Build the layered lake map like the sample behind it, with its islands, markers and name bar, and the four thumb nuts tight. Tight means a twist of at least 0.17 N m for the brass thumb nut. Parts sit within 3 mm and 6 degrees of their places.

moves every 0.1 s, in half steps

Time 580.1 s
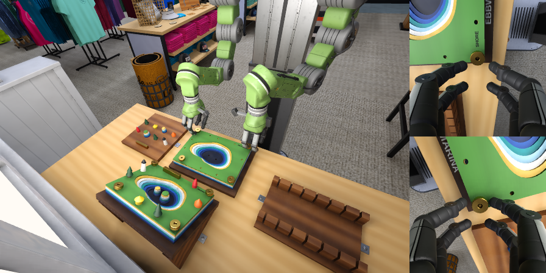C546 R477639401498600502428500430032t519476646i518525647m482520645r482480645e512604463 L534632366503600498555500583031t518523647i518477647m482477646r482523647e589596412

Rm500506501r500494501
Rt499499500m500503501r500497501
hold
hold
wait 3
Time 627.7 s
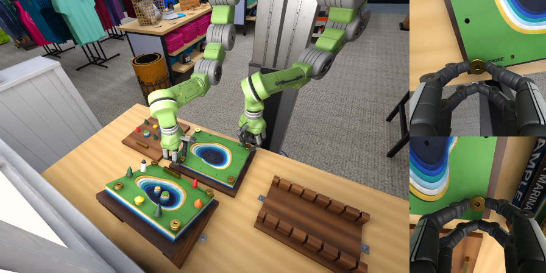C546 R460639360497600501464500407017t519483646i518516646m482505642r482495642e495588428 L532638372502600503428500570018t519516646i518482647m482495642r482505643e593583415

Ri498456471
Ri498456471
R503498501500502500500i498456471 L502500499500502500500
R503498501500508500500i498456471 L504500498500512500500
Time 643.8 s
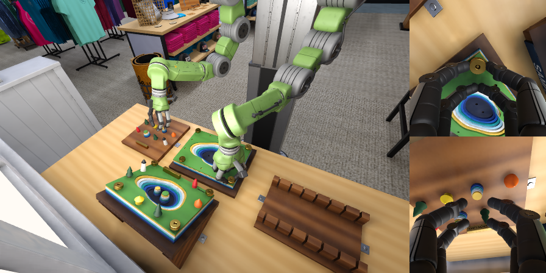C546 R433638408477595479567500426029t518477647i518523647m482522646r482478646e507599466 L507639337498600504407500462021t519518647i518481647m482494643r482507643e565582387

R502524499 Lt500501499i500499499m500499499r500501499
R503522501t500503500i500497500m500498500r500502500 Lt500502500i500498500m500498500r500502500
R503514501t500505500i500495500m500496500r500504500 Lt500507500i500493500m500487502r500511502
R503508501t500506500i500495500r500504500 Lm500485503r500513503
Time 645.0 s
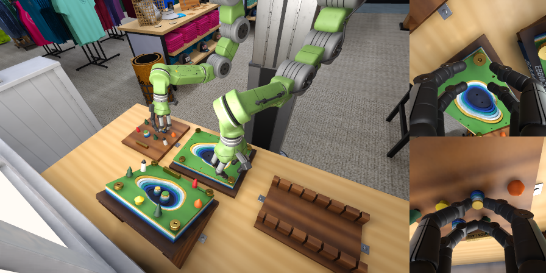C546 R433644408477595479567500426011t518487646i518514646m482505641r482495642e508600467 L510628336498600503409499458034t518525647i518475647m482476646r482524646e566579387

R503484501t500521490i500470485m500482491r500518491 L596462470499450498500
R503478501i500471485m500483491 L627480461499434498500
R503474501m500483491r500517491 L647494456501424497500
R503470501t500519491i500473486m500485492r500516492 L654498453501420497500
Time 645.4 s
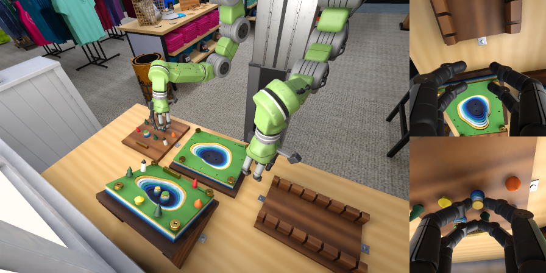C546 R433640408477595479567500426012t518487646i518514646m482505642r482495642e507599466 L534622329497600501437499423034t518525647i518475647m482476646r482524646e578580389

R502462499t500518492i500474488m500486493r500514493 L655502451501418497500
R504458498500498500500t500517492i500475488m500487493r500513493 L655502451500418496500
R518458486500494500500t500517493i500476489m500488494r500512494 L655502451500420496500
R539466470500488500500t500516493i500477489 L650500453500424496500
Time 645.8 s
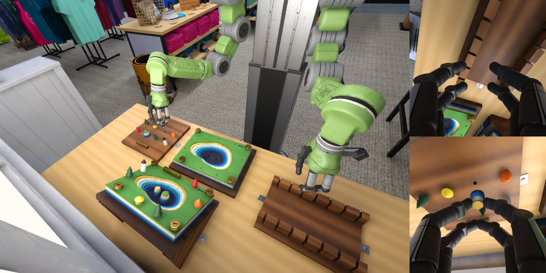C546 R435631407477595478569500427012t518486646i518514646m482505642r482495642e506597465 L566622318498600501491500400034t518525647i518475647m482476646r482524646e590583388

R572480441500478500500i500478490m500489495r500511495 L625500462500438496500
R605492416500470500500t500515494i500479491m500491496r500510496 L593500472500454496500
R624498401500464500500t500514494i500480491m500492496r500508496 L553500485501474497500
R629500397500460500500t500513494i500481492r500507496 L522500495499490498500
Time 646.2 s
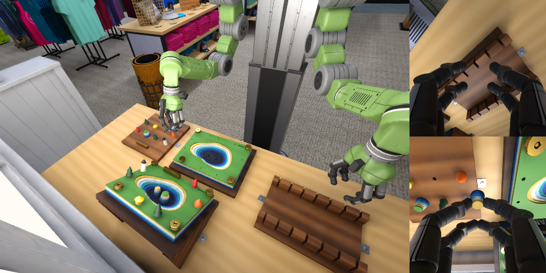C546 R455629390481595475582501443012t518486646i518514646m482506643r482494643e509597463 L586622311499600501525501403034t518525647i518475647m482476646r482524646e596583384

R629500397499460498500t500512495i500483493m500494497r500506497
R626500400498460496500t500511496i500485494m500496498r500505498
R610504414499466498500r500504498
R589510430499472498500
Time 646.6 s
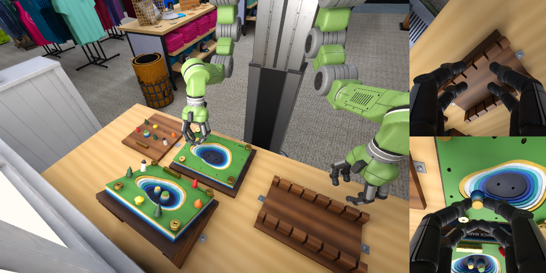C546 R481629369489595472594501467013t518486647i518514646m482506643r482494643e511596455 L587623311500600500526500403034t518525647i518475647m482476646r482524646e596583384

R554524459497484499500t500510496i500486495m500496499
R523534483497492499500i500487495m500497499r500503499
R505534498t500509496m500498499r500502499 L500498504
R501526502i500488495m500498499
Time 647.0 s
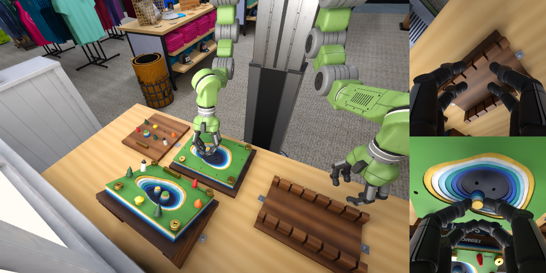C546 R489635363492595471597501475013t518486647i518515646m482507643r482494643e512598453 L587623311500600500526500403034t518525647i518475647m482476646r482524646e596583384

R499514503t500508497i500489496m500499500r500501500
R499504503t500509497i500488496
Ri500486495m500497499r500503499
Ri500487495 L501498502
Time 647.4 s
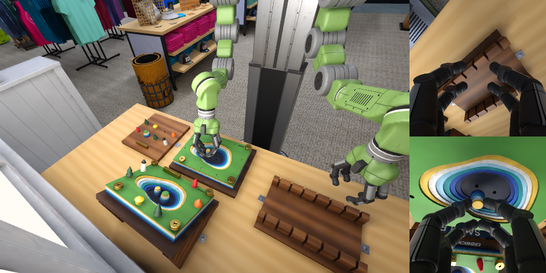C546 R489638363492595470597500475013t518486647i518515647m482507644r482493644e512598454 L587623311500600500526500403034t518525647i518475647m482476646r482524646e596583384

Ri500489495m500499499r500501499
Rt500507497i500491496m500501500r500499500
Rt500505498i500493498m500503501r500497501
R497498503r500498501 L497498503
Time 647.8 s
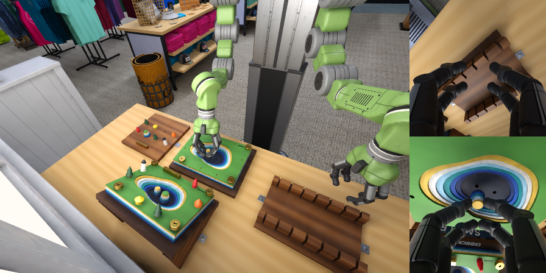C546 R489637363492595470597500475013t518486647i518515646m482508644r482492644e512598454 L587623311500600500526500403034t518525647i518475647m482476646r482524646e596583384

Rt500507497i500490497m500499500r500501500
Rt500508497i500488496m500497499r500503499
hold
Rt500507497i500489496m500499499r500501499
R500500504i500490496m500501500
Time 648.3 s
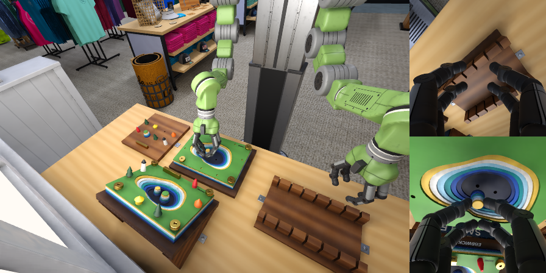C546 R488637363492595470597500475013t518486647i518515647m482507643r482493643e512598454 L587623311500600500526500403034t518525647i518475647m482476646r482524646e596583384

R501502506t500506498i500491497r500499501
R501504506i500490496r500500501
R501506508t500508497i500488495m500497499r500502499
R501506508
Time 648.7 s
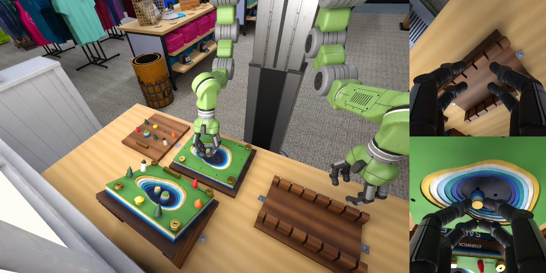C546 R489639364492595470597500475013t518486647i518515646m482507643r482493644e512599455 L587623311500600500526500403034t518525647i518475647m482476646r482524646e596583384

R502506505t500508497i500490496m500499500r500501499
R501506502499500498500t500507497
R501508502
R499506503
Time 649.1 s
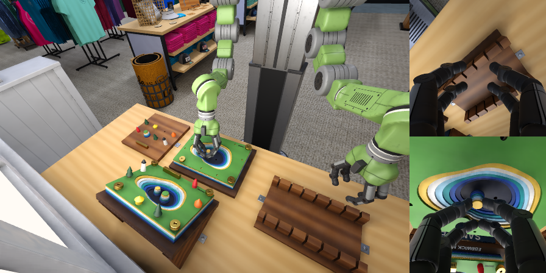C546 R489640364493595470597500475007t518488646i518511645m482507644r482493643e512599455 L587623311500600500526500403034t518525647i518475647m482476646r482524646e596583384

R499504503t500506498m500499500r500501500
Ri500493498
Rt500502500
Rt500501500i500496499m500501500r500500501
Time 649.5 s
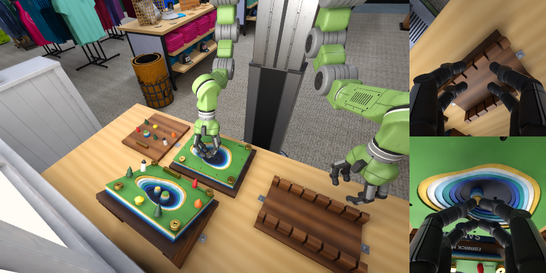C546 R489640364493595470597500475002t518492645i518510645m482507644r482493644e512599455 L587623311500600500526500403034t518525647i518475647m482476646r482524646e596583384

Ri500498500m500502501r500498501
R498504501t500498500i500499500m500503501r500497501 L499498503
Rt500497501i500501500m500503501r500497501
R499506503i500501501m500503501r500497501
R499506503t500498501
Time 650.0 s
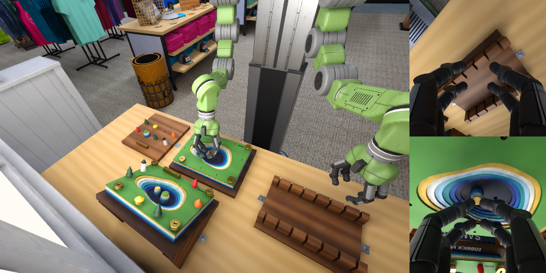C546 R489640364493595470597500475006t518489645i518511645m482511645r482489645e512599455 L587623311500600500526500403034t518525647i518475647m482476646r482524646e596583384

R499506503t500501500i500497500m500499500r500501500
R499502503i500496499m500497499r500503499
R499494503t500503499
R500482504t500501500i500498499m500499500r500501500
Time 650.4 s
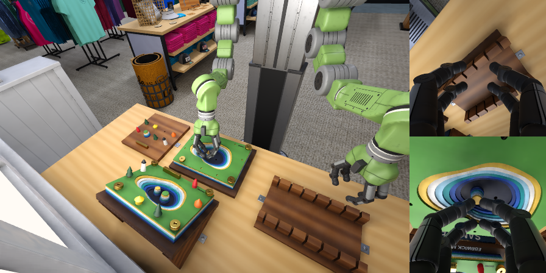C546 R489640364493595470597500475004t518490645i518510645m482509645r482491645e512599455 L587623311500600500526500403034t518525647i518475647m482476646r482524646e596583384

R497468503t500494501i500505500m500507501r500493501
R484466509500504500500t500487501i500513501m500514502r500486502
R460474522500508500500t500486501i500515502m500515502r500485502
R427486541500516500500i500511501r500489501
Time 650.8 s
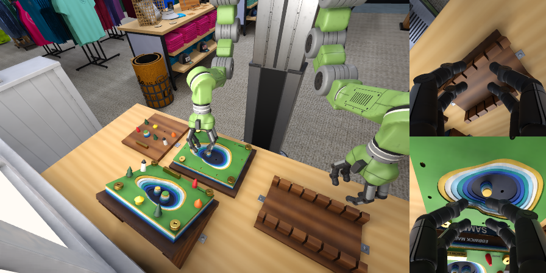C546 R483634367491595470596500471028t518477646i518521646m482522647r482479647e511598455 L587623311500600500526500403034t518525647i518475647m482476646r482524646e596583384

R391494560500524500500
R365498571500530500500
R352500577501532502500
R351500579501532502500
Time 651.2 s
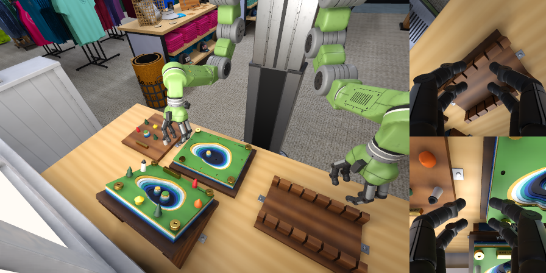C546 R454634382486595473587499451034t518475647i518525646m482525647r482475647e507598458 L587622311500600500526500403034t518525647i518475647m482476646r482524646e596583384

R351500579501534502500
R353500578501534502500
R356498575501532502500
R374500567501528502500
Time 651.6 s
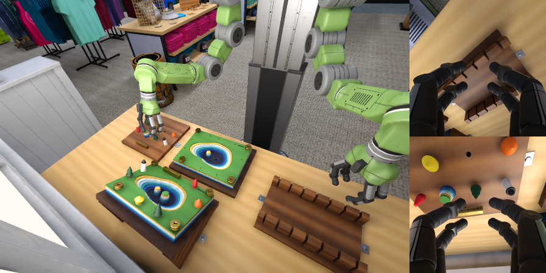C546 R423634398480595477574499432034t518475647i518525646m482525647r482475647e496597457 L587622311500600500526500403034t518525647i518475647m482476646r482524646e596583384

R405504551501522502500 L501498502
R440510533501514502500
R474512516
R494510505
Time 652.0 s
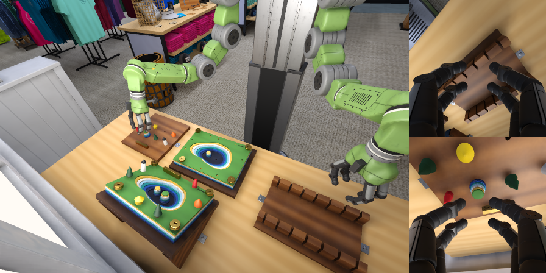C546 R412636404478595479568499427034t518475647i518525646m482525647r482475647e489595457 L587622311500600500526500403034t518525647i518475647m482476646r482524646e596583384

R503506501
R503502501
hold
hold
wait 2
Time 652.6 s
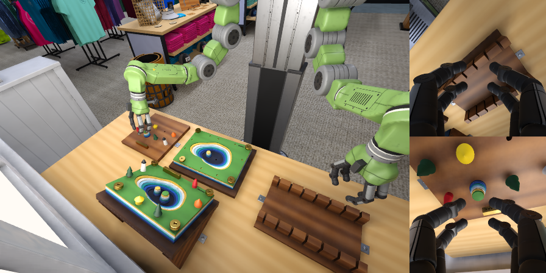C546 R412637404478595479568500427034t518475647i518525646m482525647r482475647e490596457 L587622311500600500526500403034t518525647i518475647m482476646r482524646e596583384

R503498501
hold
hold
hold
R502504499
